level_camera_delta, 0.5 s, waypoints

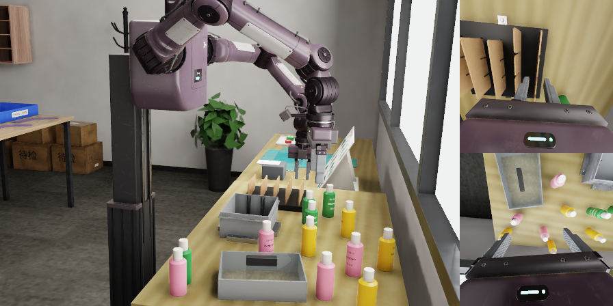R 227 330 1227, 0 100 0, 5 0 100, 110. L 288 515 1854, 0 100 0, 97 0 -24, 30. Base. Camera 624, 0 23 97, 100 -2 0

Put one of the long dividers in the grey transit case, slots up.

R499500499 L501521497 B500500500
